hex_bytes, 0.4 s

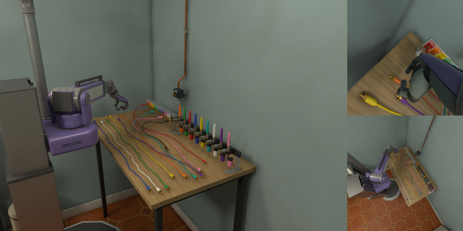R -375 693 1860, -8 99 -5, 84 10 53, 6, tips 17 30 104, 18 65 105, 7 36 86, -8 31 78, -18 32 70. Base. Camera 742, 0 36 93, 100 0 0

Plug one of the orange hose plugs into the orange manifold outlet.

81D7EB8897F87F87CDEFA800800800800800800800800800800800800800800800800800800
